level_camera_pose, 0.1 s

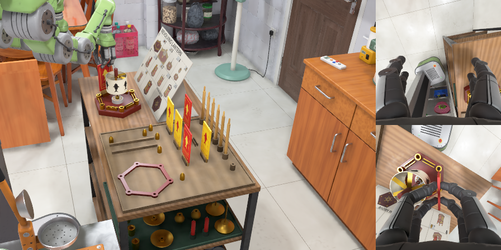R -333 844 1720, -6 100 -8, -76 0 65, 0, tips 19 -7 146, 18 9 147, -18 9 147, -18 -7 147. L -570 860 1900, 0 100 -1, 99 0 12, 126, tips 18 74 147, 18 -74 147, -18 -74 147, -18 74 147. Base. Camera 1028, 2 56 83, 100 -4 0
R417711680494600492424500565000t500500500i500500500m500500500r500500500 L357715725500600499599500512126t500500500i500500500m500500500r500500500 B500500500

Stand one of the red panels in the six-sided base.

R417713680494600493429500570000t500509496i500487495m500485493r500515493 L357715725500600500599500512126
